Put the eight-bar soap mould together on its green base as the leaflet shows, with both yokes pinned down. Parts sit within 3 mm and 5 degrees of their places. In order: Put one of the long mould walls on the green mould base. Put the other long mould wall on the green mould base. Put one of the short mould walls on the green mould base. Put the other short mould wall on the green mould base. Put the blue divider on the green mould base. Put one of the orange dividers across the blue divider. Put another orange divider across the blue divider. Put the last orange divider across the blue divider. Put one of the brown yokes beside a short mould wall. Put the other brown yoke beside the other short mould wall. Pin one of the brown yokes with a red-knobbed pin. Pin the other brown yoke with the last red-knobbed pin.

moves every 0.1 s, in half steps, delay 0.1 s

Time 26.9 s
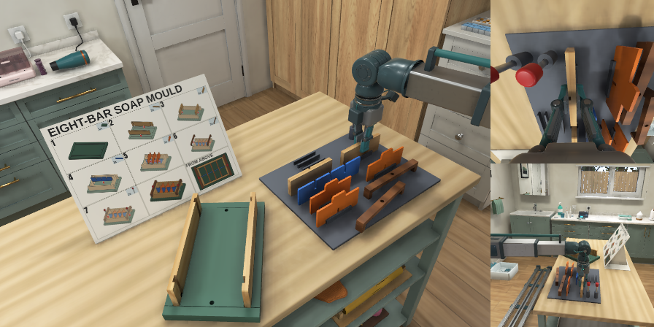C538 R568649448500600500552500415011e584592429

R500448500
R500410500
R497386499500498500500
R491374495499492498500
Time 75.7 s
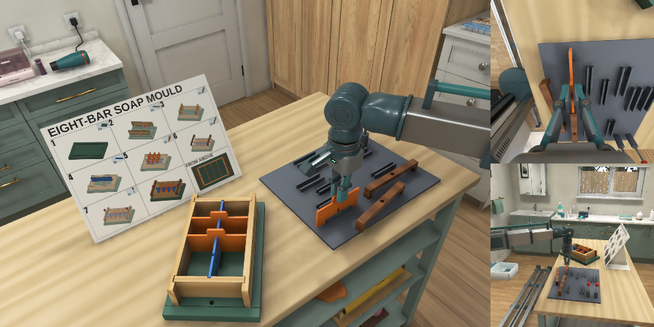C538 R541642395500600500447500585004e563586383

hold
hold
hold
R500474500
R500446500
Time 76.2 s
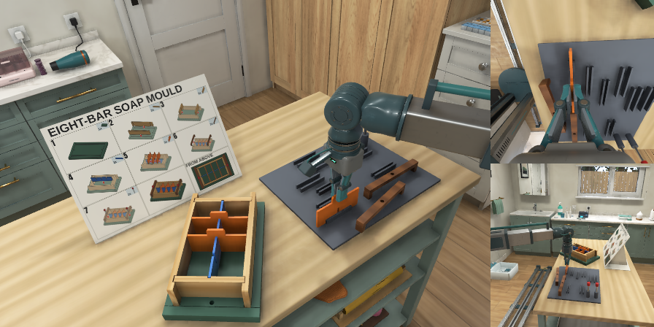C538 R541642395500600500447500585003e563586383

R500410500
R497386499
R488376495500502500500
R476380487500506500500
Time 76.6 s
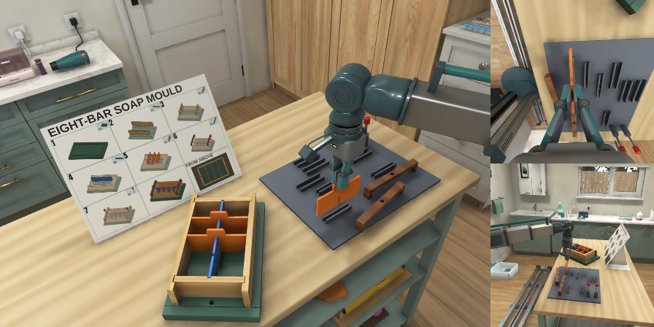C538 R541628395500600500448500585003e562571383

R444406472500514500500
R413438456500522500500
R390466445500528500500
R379484440500530500500
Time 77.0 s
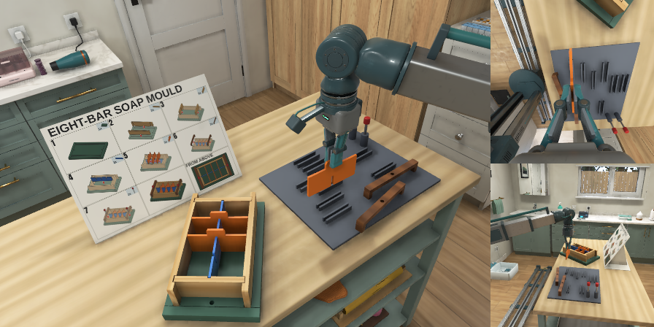C538 R531613390500600500455500589003e551560378

R376492439500532500500
R375496437500532500500
R377498436498532501500
R377500436498532501500
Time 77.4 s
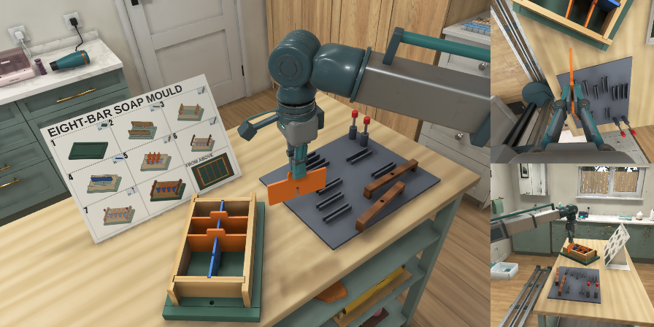C538 R511611380501600500472500596003e531559370

R378502438498532501500
R376506439500532500500
R378510438500530500500
R379516437501530502500
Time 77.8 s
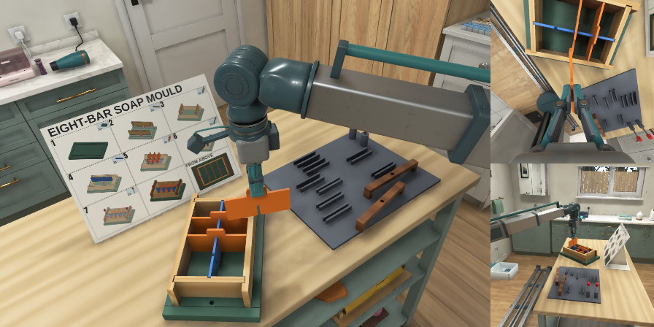C538 R490612370501600500490500600003e511559361

R393528446501528502500
R411540455501524502500
R441546471
R470544484498508501500
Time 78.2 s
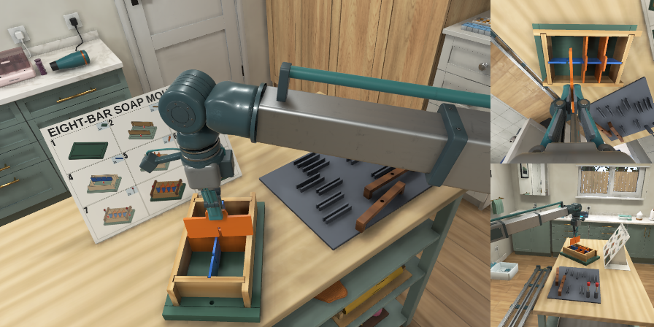C538 R473617361501600501506499600003e496564354

R490530494
hold
R500506500
hold
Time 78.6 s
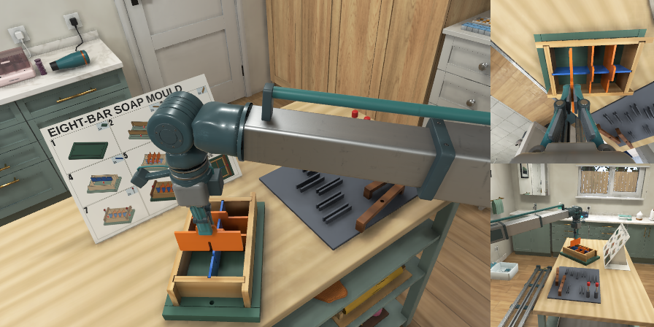C538 R471621359500600500508500600003e495568354

hold
R500512500
R500522500502500499500
R500530500
R500530500
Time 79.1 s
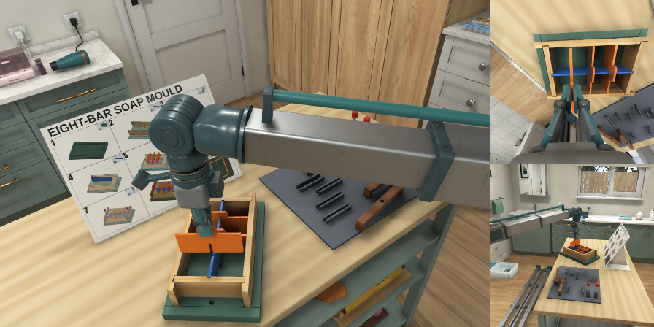C538 R471624359500600500508500600003e495570354

R500532500
R500536500
R500538500
R500536500
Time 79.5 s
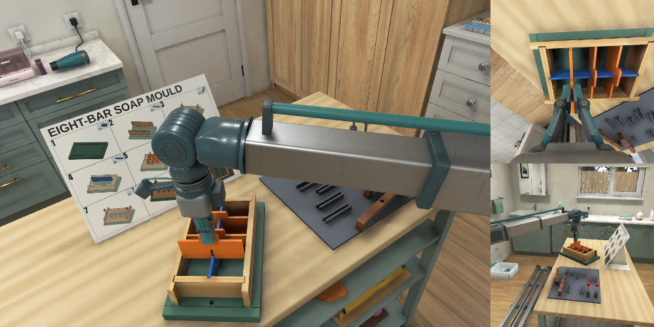C538 R471629359501600501508499600003e495575354

R502532499
R500532500
R500532500
R500530500
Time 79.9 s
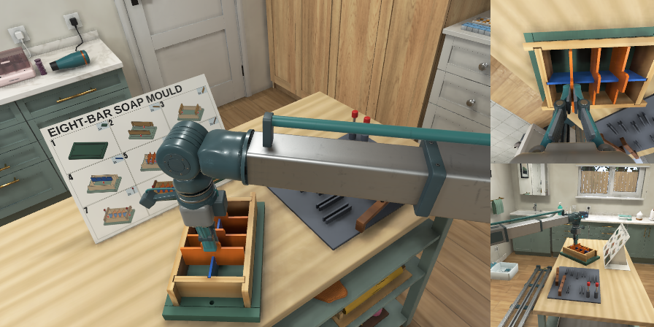C538 R471635359501600501508499600003e495580354

R500524500
R500516500
R500510500
hold
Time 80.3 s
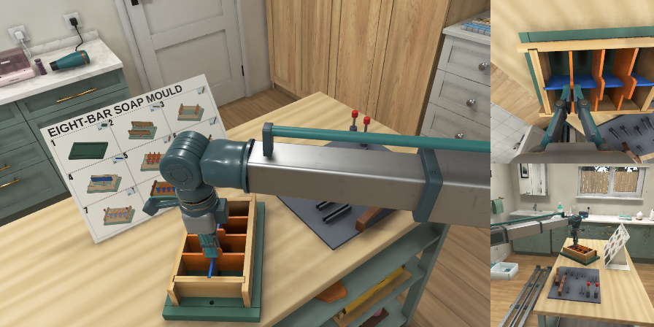C538 R471639359500600501508499600003e495583354

hold
R500504500500500500510
R500504500500500500509
hold
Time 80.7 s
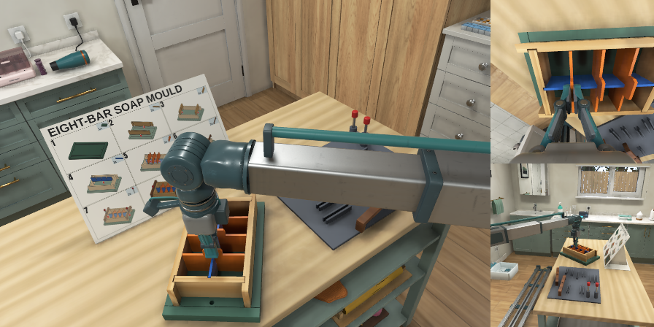C538 R471639359500600501508499600007e495583354

hold
hold
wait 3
R502474499
R508450503500498500500
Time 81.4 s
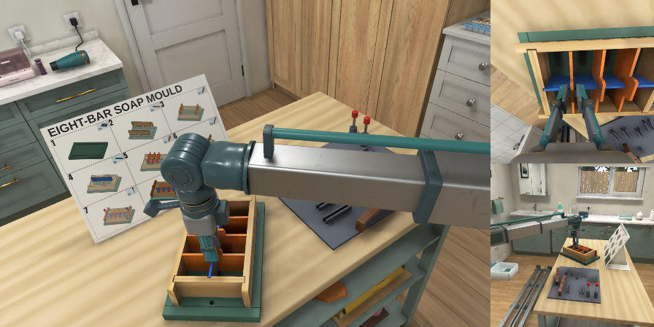C538 R471639359500600501508499600015e495583354

R538434514500490500500
R575436530500482500518
R607454541500476500500
R621468547500472500500
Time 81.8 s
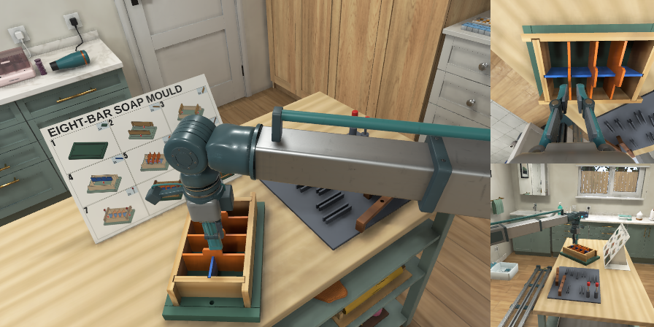C538 R478630362500600501502499600019e505574357

R629484548500470500500
R630492550500468500500
R630498550500468500500
R630498550500470500500
